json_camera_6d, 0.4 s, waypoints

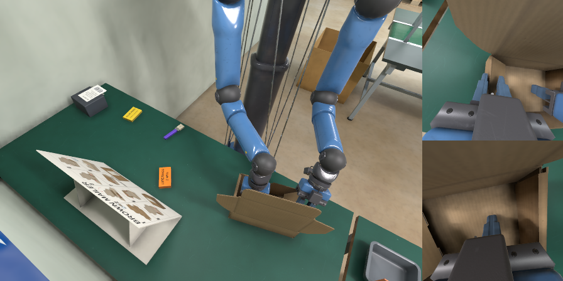R 149 244 875, -10 75 66, -96 -25 14, 0. L 309 258 791, -34 88 34, -92 -39 9, 23. Base. Camera 841, 5 -63 -78
{"right": {"position": [0.149, 0.244, 0.875], "rotation": [-0.274, 0.615, -0.740, -0.957, -0.253, 0.144], "gripper": 0.000}, "left": {"position": [0.309, 0.258, 0.791], "rotation": [-0.211, 0.283, -0.936, -0.917, -0.388, 0.090], "gripper": 0.023}, "base": [0.000, 0.000, 0.000]}

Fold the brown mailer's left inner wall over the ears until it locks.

{"right": {"position": [0.148, 0.252, 0.884], "rotation": [-0.274, 0.617, -0.738, -0.957, -0.252, 0.145], "gripper": 0.000}, "left": {"position": [0.307, 0.281, 0.817], "rotation": [-0.214, 0.277, -0.937, -0.966, -0.205, 0.160], "gripper": 0.020}, "base": [0.000, 0.000, 0.000]}
